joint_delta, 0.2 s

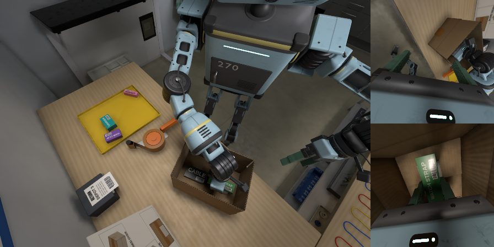R joints 102 -5 -103 52 -84 70 149, 554 71 60, 0 14 -99, 100 -5 0, 39. L joints 86 69 -55 119 -84 79 76, 448 269 245, 22 -41 -88, 42 -78 47, 108. Torso joints 465. Base. Camera 746 -13 782, -49 -18 -85, -36 93 0

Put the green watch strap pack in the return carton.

R489496496489495491495495 L500500500499500500499500 B500500500
